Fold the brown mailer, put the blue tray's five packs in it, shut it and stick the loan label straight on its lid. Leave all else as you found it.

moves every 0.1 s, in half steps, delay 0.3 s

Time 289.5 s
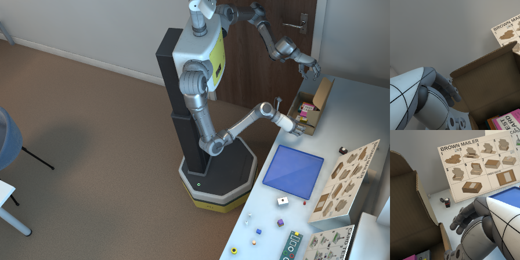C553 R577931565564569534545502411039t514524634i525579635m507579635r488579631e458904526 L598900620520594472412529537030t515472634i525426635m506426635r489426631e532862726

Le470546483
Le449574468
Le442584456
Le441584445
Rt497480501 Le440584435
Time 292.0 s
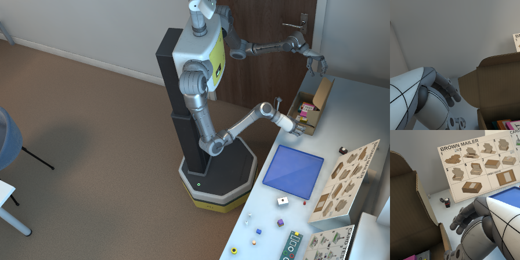C553 R577931565564569534545502411039t514524634i525579635m507579635r488579631e458904526 L612909635505584446406522525030t515472634i525426635m506426635r489426631e504898693

Rt497481501 L572520469467492520500
L565516455467490520500
L562514445467490520500
L559514442467492520500
L550512442470492518500
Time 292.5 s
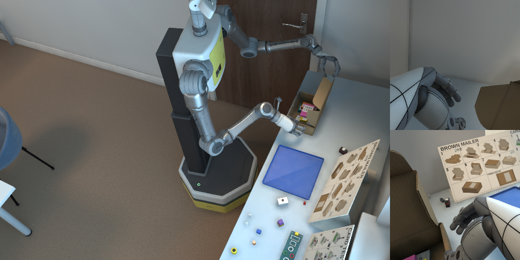C553 R577932565564569534545502411039t514523633i525579635m507579635r488579631e458904526 L630915634495563423402510514030t515472634i525426635m506426635r489426631e519894689

L519508449480494511500
Rt497482502 L482502461493496504500
L454500487500488500500
L440498505502480501500
Rt497482501 L437500509500476500500
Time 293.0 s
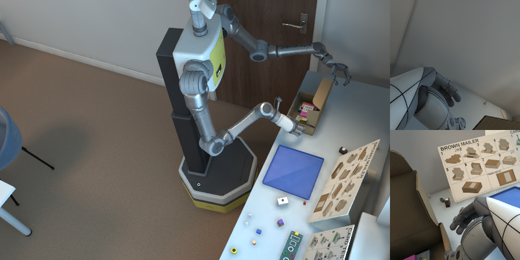C553 R577932565564569534546502411040t514523633i525579635m507579635r488579631e458904526 L641917620492542409400498508030t515472634i525426635m506426635r489426631e532891676

L442498498500478500500t499503500
L448500485500486500500t499504501e431524492
L455498474500496500500t499505501e455514505
L465496471498514499500e491500524
L475492470498530499500t499506500i500499500m500499500r500499500
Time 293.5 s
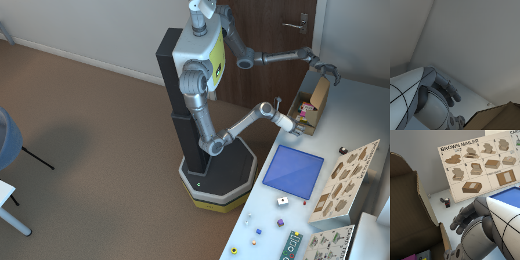C553 R577931565564569534546502411038t514525634i525579635m507579635r488579631e458904526 L627917621507543410400498491027t515470634i525426635m506426635r489426631e513901674

L488490476500538500500t499507500m500498500
Rt497481500 L500492485500538500500
L505494489500536500500t499508501i500498500m500497500r500497500
L505494489500536500500t499507501i500497500
Rt497481501 L504494487500536500500t499507500i500497500m500497500r500497500
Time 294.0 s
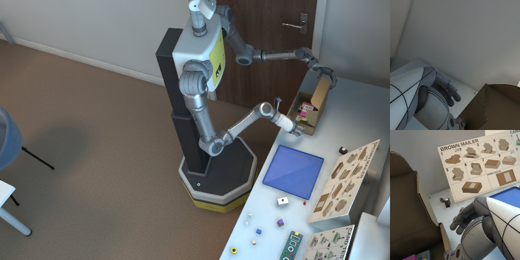C553 R577931565564569534546502411039t514524634i525579635m507579635r488579631e458904526 L620915615490542410401498510032t515473634i525425635m506425635r489425631e512900680

L503494484500536500500t499505500
L503494484502536501500t499505500i499497500m500497500r500497500
L503492484502536501500
Rt497482501 L502492486502536501500t499504500i500497500m500497500r500497500
L501494484500536500500i500497500r500497500
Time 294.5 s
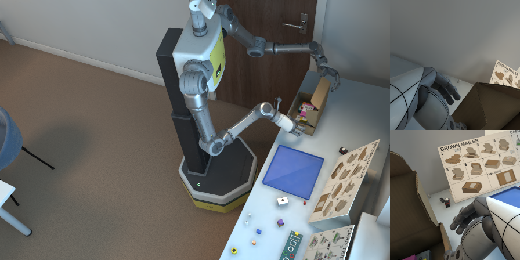C553 R577931565564569534545502411039t514523633i525579635m507579635r488579631e458904526 L620914612462542417409499541044t513481634i525422635m506421635r489421631e530891685

L499494483500534500500i500497500m500497500r500497500
L499494483502532501500t500498500i500501500m500502500r500502500
L492496485i500501500m500501500
Rt497482502 L487498486502502501500t501488498i500506499m500503499r500506500
L483500487500490500500t502474495i499513497m500506498
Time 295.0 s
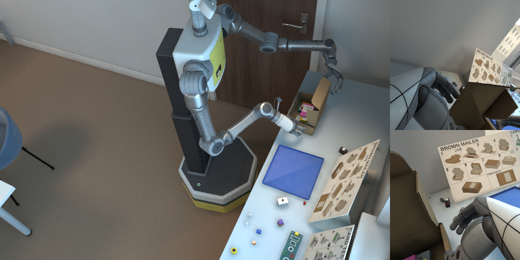C553 R577931565564569534545502411039t514523633i525579635m507579635r488579631e458904526 L620913609438542433426499567053t513486634i525417635m506417635r489416631e547880679

L483500487501488498500t503470493i499515497m500508498r500504500
Rt497482501 L488502484500488500500t501477494i499513497
L490502483500486500500t499487497i499512498m500506500
L493502481500484500500t498491498i499513497m500506500r500504500
L492502483500484500500t498491498i499512498m500506500r500507500
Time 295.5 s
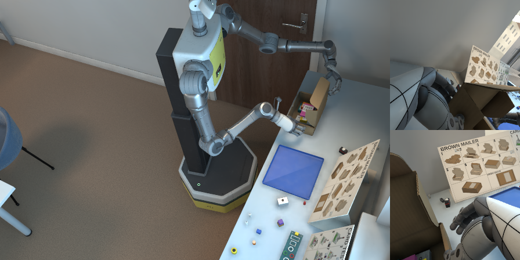C553 R577931565564569534546502411038t514524634i525579635m507579635r488579631e458904526 L617913606439543434426498567021t517464631i524428633m506426633r489424631e547881678

Rt497481500 L494502484500486500500t498489497i500511498m500507499r500508500
L496502484498488499500t497488496i500509498m500506499r500507500
L498504485500488500500t497486495i499510497m500506499r500506500
L498504485500488500500t497484494i499512496m500505499
L496504486t497483493i498514495m500506498r500504500
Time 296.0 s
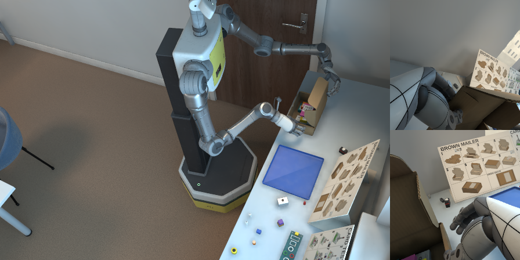C553 R577931565564569534546502411038t514524634i525579635m507579635r488579631e458904526 L617913602448543426418498557004t518457630i524439633m506435633r489432631e540886679

Lt497481493i498515495m500507498
Lt497480491i498516494m499508497r500506498
Lt497478490i498517493m499509497r500507497
Rt497480501 Lt497476489i497518492m499509496
Lt497475489m500510496
Lt497474488
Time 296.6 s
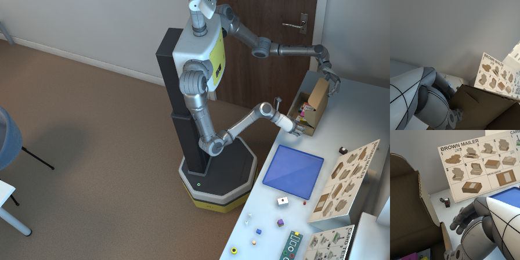C553 R577931565563570534546502411038t514524633i525579635m507579635r488579631e458904526 L618913601452543423415499552001t518456631i525440634m506438633r489437632e537888679

Lt497473487i499519491m500510495
Lt497472486
Lt497471486i496518492m499511495
Lt497469484i491514494
L495502494t497479491i493510496m500507497r500504499
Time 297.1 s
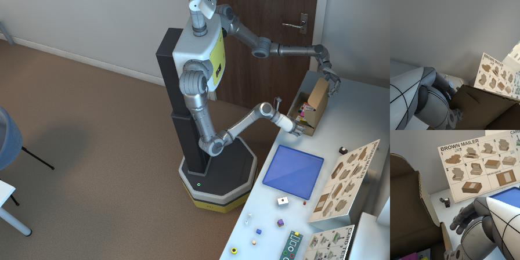C553 R577931565563570534546502411038t514524633i525579635m507579635r488579631e458904526 L617913601452542423415499552001t518457631i529441633m507439633r489438631e537888679

L496502499500506500500t499495499i501503499m500502499r500501500
L497502503499512502500t500501500i505502499m500500499r500500499
L500500508501514502500t500501500i504501499r500500499
L501498511502514501500i501502499r500501500
L502496513501512498500i499502499r500501500
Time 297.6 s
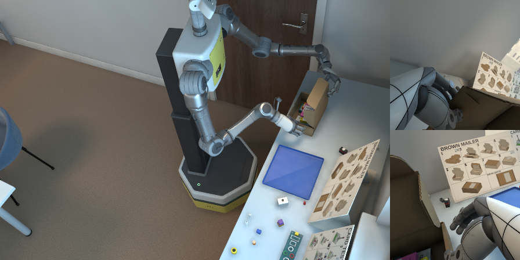C553 R577931565563569534546502411039t514524633i525579635m507579635r488579631e458904526 L617913601450542424416499554003t517458632i529440634m506438634r489437632e537888679

L502496513500512500500t500502500i499497500m500497500r500495500
L504498516500514500500t499507500i497491500m500492500r500493499
L506498516500512500500t499505501i496494500m500495501
L513498520500508500500t499507501i495494500m500494501r500495500
Rt497482502 L518498524502504501500t499507501i494495500m500494501r500496500
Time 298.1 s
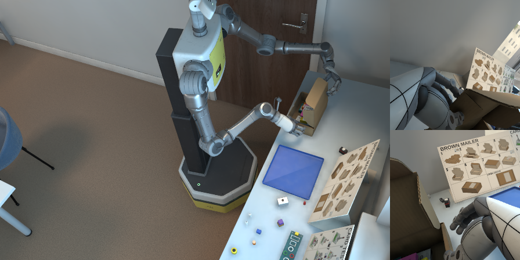C553 R577931565564569534546502411039t514523633i525579635m507579635r488579631e458904526 L617913604441542431424499565016t516465633i532434634m506432634r489432631e545882678

L522496525502504501500t499509500i493491500m500493500r500494500
L524494532t499508500i493488500m500493500r500492500
L532484549t499509500i499490500m500492500r500490500
L531476557505500497500t500502500i502500500m500498500r500497500
L517470536518502495500t499503500i502500501m500497500r500497500
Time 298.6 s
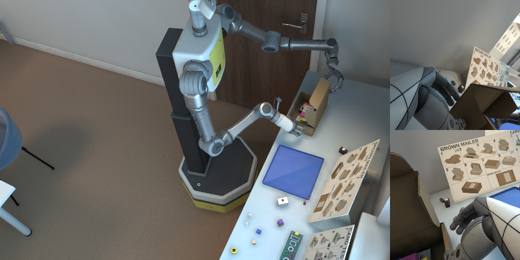C553 R577931565564569534546502411039t514524634i525579635m507579635r488579631e458904526 L621912610437542434427498568037t514475634i523422635m506423635r489424631e550878678

Rt497481500 L499472510531504494500t499505500i502497501m500495500r500495500
L492470493538506492500t498509500i501492500m500491500r500491500
L490472491538506492500t498511500i501490500m500490500r500489500
L490472491538504492500t498511500i500489500m500489500r500489500
L492472493538504492500t498511500i500489500m500489500r500489500
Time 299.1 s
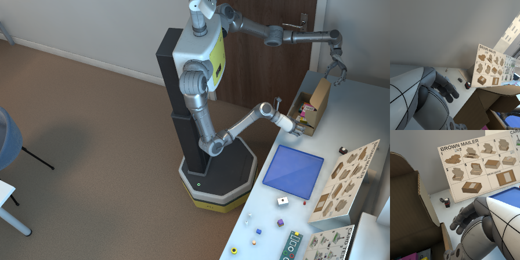C553 R577931565563569534546502411039t514524634i525579635m507579635r488579631e458904526 L625907619438553442428490569053t513484634i524415636m506415635r489415631e554872683

L492472493538504492500t498510500i500490500m500489500r500490500
L492472493538506492500t498510500i500490500m500489500r500490500
L490472493538506492500t498510499i500491500m500490500r500491500
L492472493538506492500t499506500i500494500r500493500
L490474491538506492500
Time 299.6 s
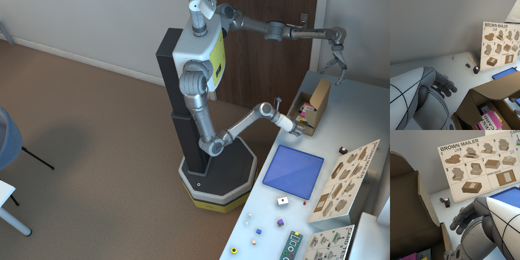C553 R577931565563569534546502411039t514524634i525579635m507579635r488579631e458904526 L623900618441575470430470564092t510503634i525395636m507395635r489395631e557867688

L490474491538506492500
L490474491538506492500
L492478493533504493500
L495486494520502497500
L499496498506502500500
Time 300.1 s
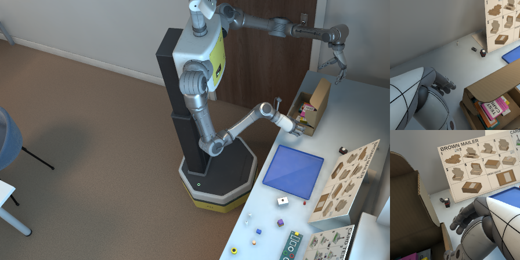C553 R577931565563569534546502411039t514524634i525579635m507579635r488579631e458904526 L621894617445583496430456556103t509509633i525389635m507389635r489388631e562861686

hold
hold
L500498500
hold
hold
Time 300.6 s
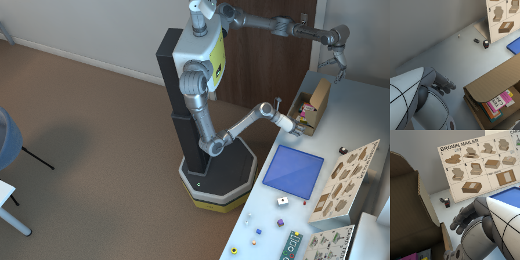C553 R577931565563569534546502411039t514524634i525579635m507579635r488579631e458904526 L620892617447584507430451552104t509509633i525389635m507389635r489388631e565857683

L499498502
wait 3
L476506468500504485500
L450512435499508468500
L435516416499510460500
L435516416499510460500
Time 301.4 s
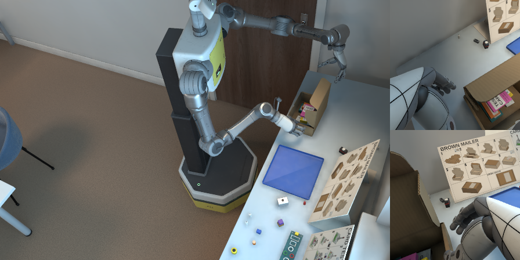C553 R577931565563569534546502411039t514524634i525579635m507579635r488579631e458904526 L620892617448585507429452552104t509509633i525389635m507389635r489388631e564858684

L436518419499512462500
L435518429499510466500
L424512474502506480500
L414508523503502497500t500499500m500501500r500501500
L418510547503502505500i500501500
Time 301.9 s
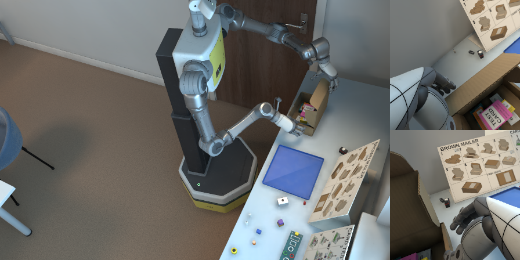C553 R577931565564569534546502411039t514523634i525579635m507579635r488579631e458904526 L607896599477597510422475558104t509509633i525389635m507389635r489388631e558868682

Rt497483500 L433516545504502507500t500497500i500499500r500502500
L458518529504500507500t501495500r500505500
Rt497482501 L479518515506500508500t500492502i500506502m500503500
L490518507508500509500t500494501e503494503
L492520506508500509500t500494501i500508502m500504500r500503500
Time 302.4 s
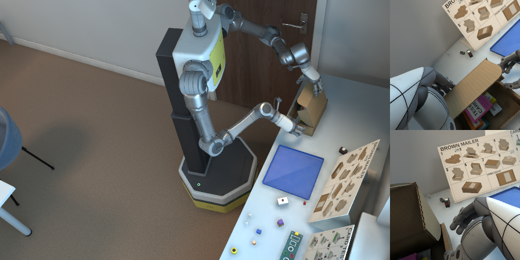C553 R577931565563569534546502411039t514524634i525579635m507579635r488579631e458904526 L588899601485598512423480560103t509507633i525387634m507389635r489390631e549875688

Rt497483501 L496528507507500510500t499496500r500502500
L501534504509500511500t499498500
L506532500509500511500t499498500i500503500m500502500r500502500
Rt497483502 L509528496506500508500t499498500
L511526499501500502500t499497500i500504500m500502500
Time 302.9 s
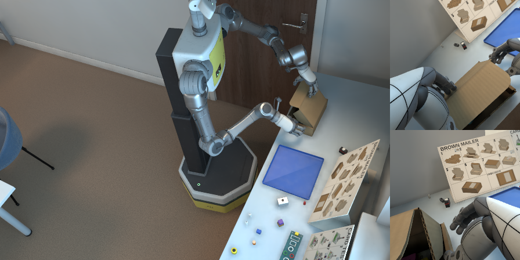C553 R577932565564569534546502411039t514523633i525579635m507579635r488579631e458904526 L585905604477596518424471558088t511497635i525393636m507393635r489396631e549875689

Rt497484502 L508526500495500494500t499495500i500505501m500503501r500501500
L506528500491500489500t499494500i500506501m500503501r500502500
L504526499489500486500t499493500i499507501m500504501
L504526499488500484500t499496500i500505501m500502500
L504528499488500484500t499500499i500501500
